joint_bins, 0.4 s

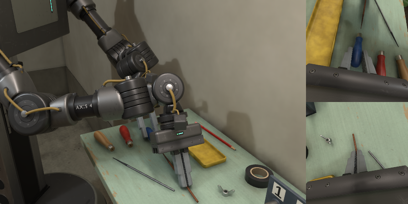R joints 45 13 -25 69 -13 -94 -104, 711 -318 16, 33 -39 -86, -76 -65 0, 3. L joints 42 -5 -48 81 -48 -56 -123, 572 -154 19, 45 -53 -72, -76 -64 0, 24. Torso joints 714. Camera 815 -855 474, -29 85 -43, 95 31 0

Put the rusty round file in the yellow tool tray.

130 126 130 132 127 121 127 1 128 128 129 128 127 128 129 107 128
